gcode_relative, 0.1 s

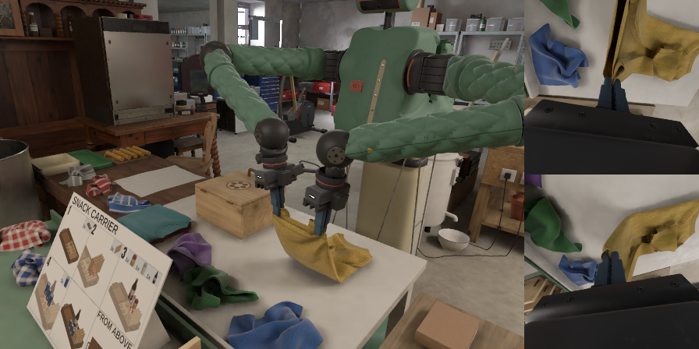R 736 166 196, -2 15 -99, -100 -2 2, 4. L 731 312 198, 2 -10 -99, -100 -3 -1, 4. Camera 1325 798 616, -60 -72 -35, -77 63 2

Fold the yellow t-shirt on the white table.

T1 G91 G1 X0.4 Y0.0 Z-0.3 A0.0 B0.0 C0.0 S2.4
T2 G91 G1 X0.4 Y0.0 Z-0.3 A0.0 B0.0 C0.0 S0.0
